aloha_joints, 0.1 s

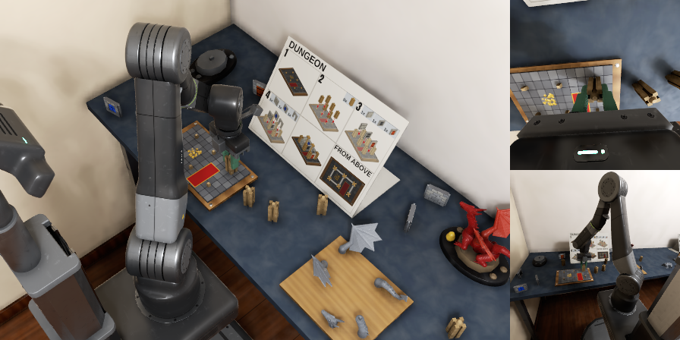R joints -38 32 108 0 41 38, 400 181 60, 0 0 -100, -1 -100 0, 23. Torso joints 416. Base. Camera -191 -606 1271, 40 47 -79, 75 -66 -1
[-0.658, 0.550, 1.881, 0.002, 0.710, 0.668, 0.21, 0.416, 0.000, 0.000, 0.000]

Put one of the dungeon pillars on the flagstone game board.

[-0.658, 0.550, 1.882, 0.002, 0.709, 0.669, 0.48, 0.416, 0.000, 0.000, 0.000]
